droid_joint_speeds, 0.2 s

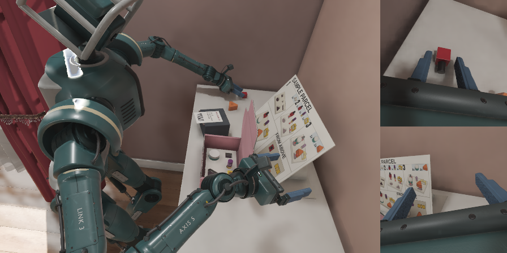R joints 40 70 -41 122 24 -30 -127, 556 -250 269, 92 34 -17, 35 -94 0, 110. L joints 50 68 -74 73 49 -5 -145, 610 499 30, 87 -2 -49, -2 -100 1, 42. Torso joints 369. Base. Camera 272 -660 764, 5 76 -65, 100 -2 5

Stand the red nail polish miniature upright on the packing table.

[0.00, 0.01, 0.00, 0.01, 0.00, 0.00, 0.01, 0.00, 0.12, -0.15, -0.19, -0.23, 0.08, 0.09, -0.04, 0.62, 0.000, 0.000, 0.000, 0.00]
